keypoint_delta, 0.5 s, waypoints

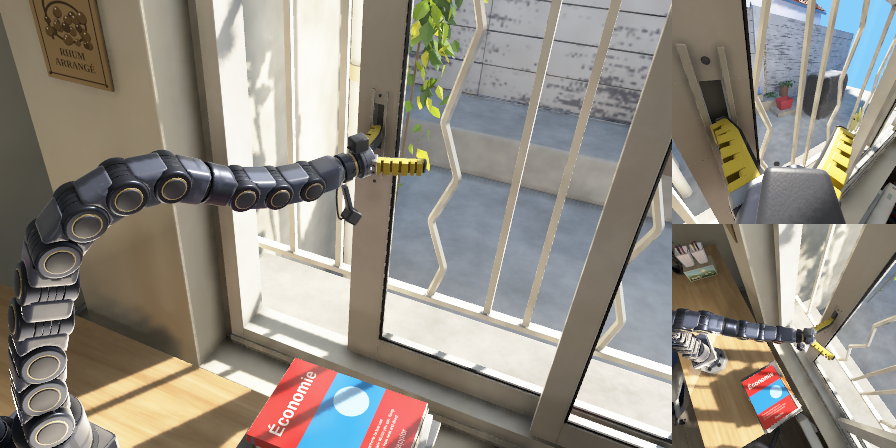R 114 441 855, 86 -9 50, 50 6 -86, 82. Camera 1725, 1 57 82, 100 -2 0

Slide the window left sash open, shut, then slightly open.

R420498549498502505504501495
